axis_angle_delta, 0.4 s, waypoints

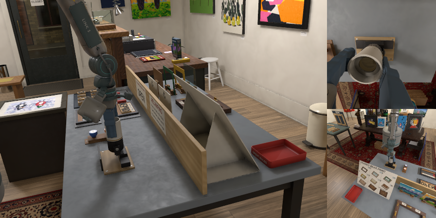R 534 6 126, -2 0 -100, -55 -84 1, 64. Base. Camera 202 -875 559, 50 79 -36, 83 -55 -7

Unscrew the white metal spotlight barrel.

position: 0.1 0.0 -0.1; rotation: -0.06 -0.99 0.11 1.2; gripper: 7.6
base: 0.0 0.0 0.0
